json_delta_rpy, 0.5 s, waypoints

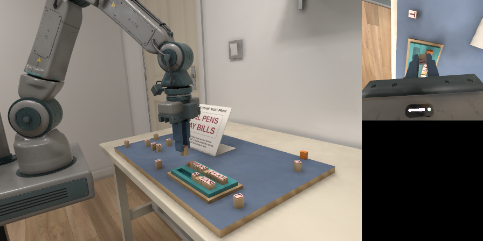R 385 -289 99, 1 1 -100, 94 34 1, 16. Base. Camera 109 -812 299, 46 86 -22, 87 -48 -7

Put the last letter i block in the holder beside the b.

{"arm": {"position": {"x": -12.9, "y": -50.5, "z": -23.5}, "rotation": {"roll": -0.1, "pitch": 0.4, "yaw": -16.3}, "grip": 0.00}, "base": {"forward": 0.2, "left": 0.0, "turn_left": 0.0}}
